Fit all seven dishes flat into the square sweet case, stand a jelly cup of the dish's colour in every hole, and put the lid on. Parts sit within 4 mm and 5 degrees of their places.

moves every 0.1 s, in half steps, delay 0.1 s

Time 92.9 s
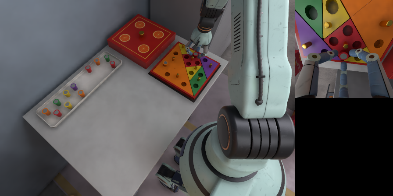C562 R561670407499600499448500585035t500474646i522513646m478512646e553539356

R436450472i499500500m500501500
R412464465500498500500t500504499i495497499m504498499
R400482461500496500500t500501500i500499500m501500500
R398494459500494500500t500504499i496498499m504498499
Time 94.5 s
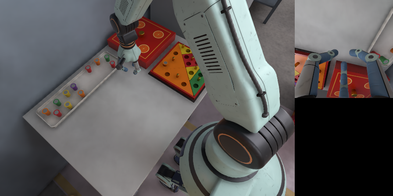C562 R479661373501600500438501578034t500475647i522512647m479513647e513530332

R399500458499494502500
R398500457499494502500
R397500458499494502500
R397500458499494502500
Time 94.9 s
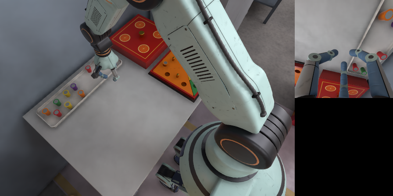C562 R456661364500600500434500575034t500475647i522512647m479513647e503534327

R398500457
R398500457500496500500
R398500459502494501500
R397500458500494503500
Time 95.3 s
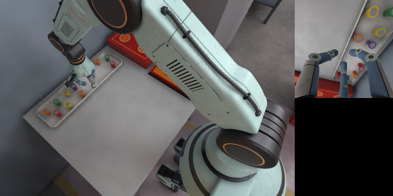C562 R434661355501600500431501573034t500475647i522512647m479513647e493542322

R397500458499494502500
R399502458499494502500
R399508458
R403520460500496503500
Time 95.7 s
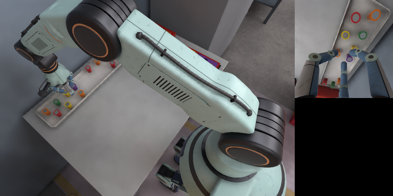C562 R411661346501600499428501570034t500475647i522512647m479513647e482554317

R416532465
R448538479
R479536492
R494522501
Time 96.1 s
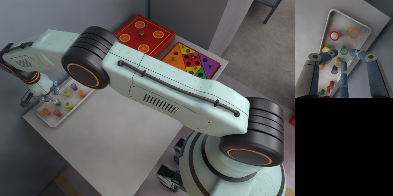C562 R397668340501600499427501569034t500475647i522512647m479513647e473572313

hold
R499500502500500500500
hold
hold
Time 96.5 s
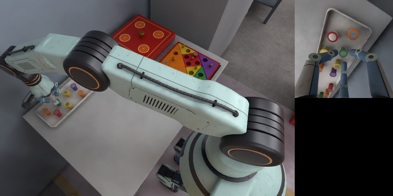C562 R396670340500600499427501569034t500475647i522512647m479513647e472575313

hold
R503506500
R504512498
R502518497
R501520498t500502499i498499499m501499499
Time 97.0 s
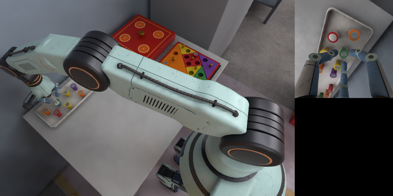C562 R397671340500600499427501569034t500475647i522512647m479513647e472575313

R500516500t500505498i494497497m506496498
R500510500t500505500i495498500m504498500
R500506500t500509501m507496501
R500504500t500503501i501500501m500500501
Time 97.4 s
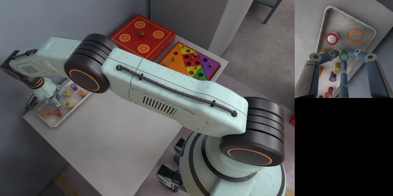C562 R397675340500600499427501569026t500479646i518510645m482510646e472577313

Rt500500499i498498499m502499499
R500498500t500502497i492495496m506496496
R500484500t500507496i487493494m511494494
R503466500t500506497i490495495m509495495
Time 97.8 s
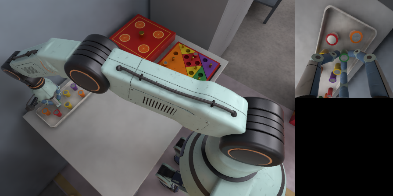C562 R397675339500600499427501569023t500481646i517510646m484509646e472577313

R519442504i492496496m508497496
R538428509
R568440516t500506497
R593466522t500507497i491495495m509496495
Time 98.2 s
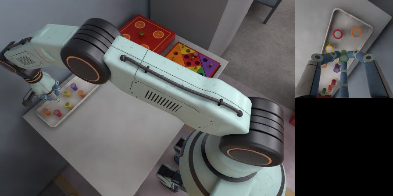C562 R401664340500600500427500569020t500482645i515509645m485509645e475565313

R605484523m509495496
R607496524
R607500524
R607500524
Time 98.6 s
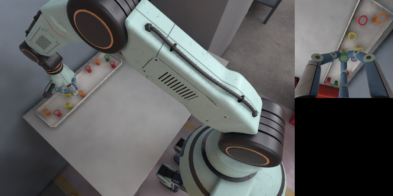C562 R423659345499600500427500569020t500482645i515509645m485509645e487545316

R608500525
R608500525
R607500524
R607500524
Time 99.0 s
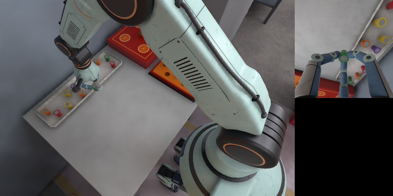C562 R446659351499600499427500569020t500482645i515509645m485509645e498534319

R608500523
R605500523
R607500524
R608500525
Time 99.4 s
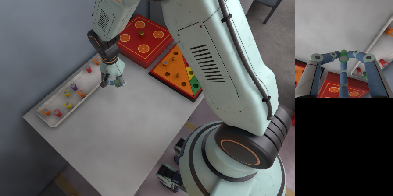C562 R469659356499600499427500569020t500482645i515509645m485509645e509526322

R609500524
R607500524
R608500525
R608500525
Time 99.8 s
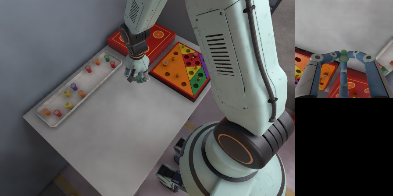C562 R493659361499600499427500569020t500482645i515509645m485509645e520522325

R608500525
R607500524
R609502524
R608502525
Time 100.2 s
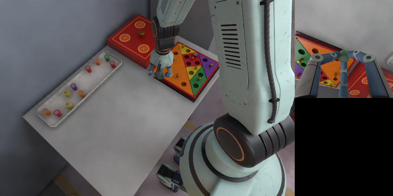C562 R517659366499600499427500569020t500482645i515509645m485509645e530519328

R608500525
R609500524
R609502524
R607508524
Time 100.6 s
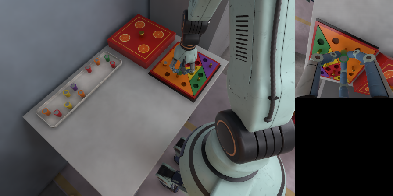C562 R540659371499600499428500569020t500482645i515509645m485509645e541519332

R601522522
R589534521
R556540514t500506498i491495496m510496495
R522538507
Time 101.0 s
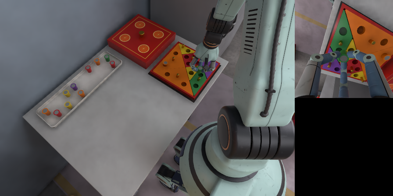C562 R562663376499600499428500569020t500482645i515509645m485509645e553522339

R503522502
hold
R498500499501500498500
hold
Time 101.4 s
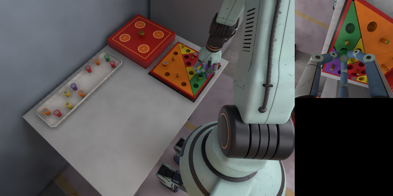C562 R564668376499600499428500569020t500482645i516509645m485509645e554526344

hold
hold
hold
R499506502
R499514504
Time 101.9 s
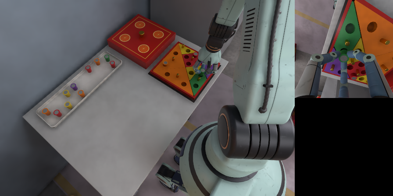C562 R564668376500600499428500569020t500482645i516509645m485509645e554526344

R500518503
R500518500
R500518500
R500516500
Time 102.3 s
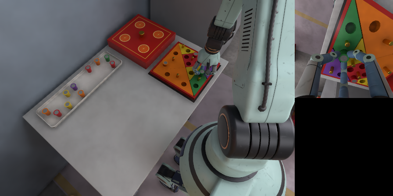C562 R564672377500600499428500569020t500482645i516509645m485509645e554528346

R500510500
hold
hold
Rt500505498i493497497m507497497
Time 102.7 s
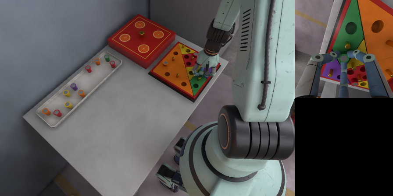C562 R564674377500600499428500569020t500482645i516509645m485509645e554530348

R500498500t500502499i497499499m502499499
Rt500499500i501500500m499501500
R500496500t500497500i503501500m497501500
R500496500t500495500i504502500m496502500
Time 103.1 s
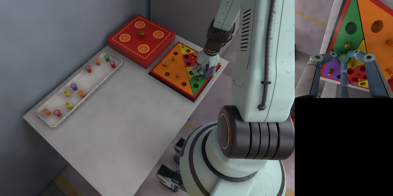C562 R564674377500600499428500569022t500481646i517509646m484510645e554530348

R500494500
R500482500t500497500m497502500
R494466498t500498501i502502501m497502501
R467452491t500498501i502502501
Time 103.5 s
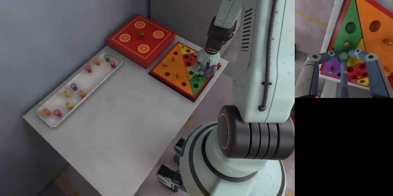C562 R564671377500600499428500569031t500476646i520511645m480512645e554528346

R439448482i501501501m499500501
R415462477m500500501
R402480475
R397492474499500502500
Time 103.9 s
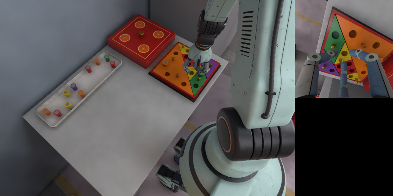C562 R550661373500600500428500569034t500475646i522513647m478512647e547521337

R396498473
R394500471
R394500471
R393500473
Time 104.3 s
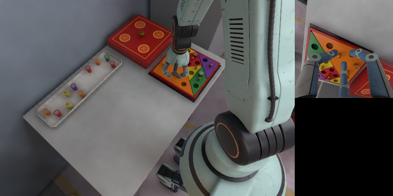C562 R527661367501600500428501569034t500475646i521512647m479512647e535519331

R393500473
R394502471
R396502473
R396500473
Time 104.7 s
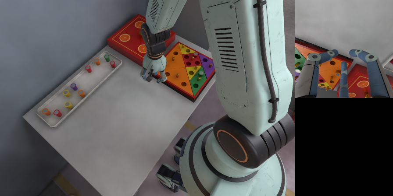C562 R504661361501600500428501569034t500475646i521512647m479512647e525520327

R394500471
R394500471
R396500473
R394500471
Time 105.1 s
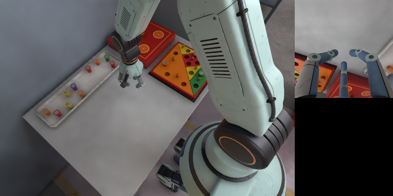C562 R482661355501600500428501569034t500475646i521512647m479512647e514523323

R396502473
R396500473
R396500473
R396500473
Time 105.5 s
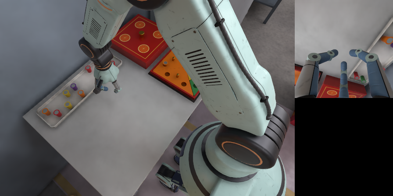C562 R459661349501600500428501569034t500475646i521512647m479512647e504529319

R396500473
R397500471
R397500471
R397502471
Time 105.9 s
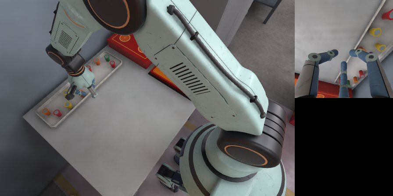C562 R436661343501600500427501569034t500475646i521512647m479512647e493537316

R397508471
R402522475
R417536478
R450540488
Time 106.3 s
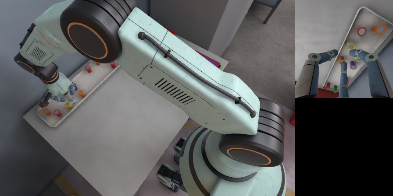C562 R414664337501600499427501569034t500475646i521512647m479512647e482549313

R481536496
R497520500
hold
hold
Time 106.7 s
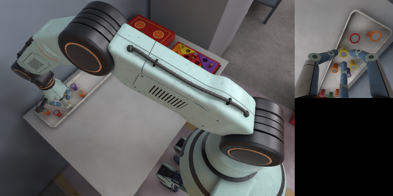C562 R410670336501600499427501569034t500475646i521512647m479512647e477558312

hold
hold
R502506501
R502512501
R502518501
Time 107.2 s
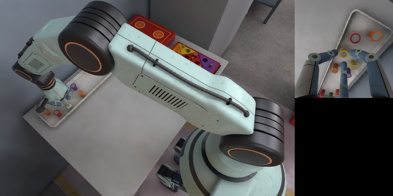C562 R410671336500600499427501569034t500475646i521512647m479512647e477558312

R500520500i499500500m502499500
R500518500t500504499i495497498m506497498
R500510500t500504500i496498500m505497500
R500504500t500510500i497498500m504497500
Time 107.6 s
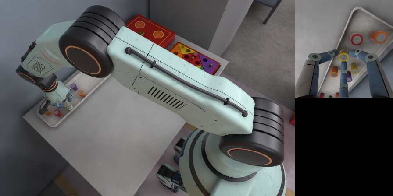C562 R410675336500600499427501569029t500476646i519511646m482511646e477561313

R500502500t500504501i498498501m503498501
R500502500t500499500i500499500m501499500
R500500500t500502498i494496497m506497497
R500486500t500506496i489495495m511494494
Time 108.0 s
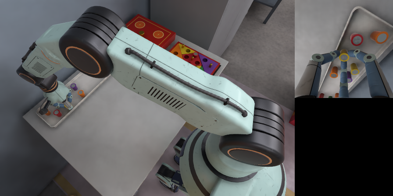C562 R410675336500600500427501569024t500479647i518510647m484509647e476561313

R504466501t500509496i487494494m512494493
R527448507i489495495
R553442516m510495495
R577454524
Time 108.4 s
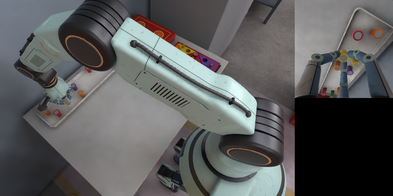C562 R414667337500600500427500569019t500482645i516509646m486508645e479555313

R593474529
R601490532
R603496532
R603500532
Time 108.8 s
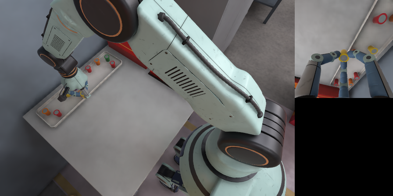C562 R435662343500600500427500569019t500482645i516509646m486508645e490540315

R603500532
R605500533
R602500533
R602500533
